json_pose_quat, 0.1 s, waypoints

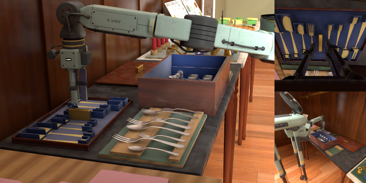R 796 356 861, 0 0 -100, 5 -100 0, 27. Base. Camera 265 1359 1197, 31 -91 -28, -95 -31 -2
{"arm": {"position": [0.796, 0.356, 0.861], "rotation": [0.002, -1.000, -0.026, 0.000], "gripper": 0.027}, "base": [0.000, 0.000, 0.000]}

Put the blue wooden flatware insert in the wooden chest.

{"arm": {"position": [0.792, 0.355, 0.836]}}
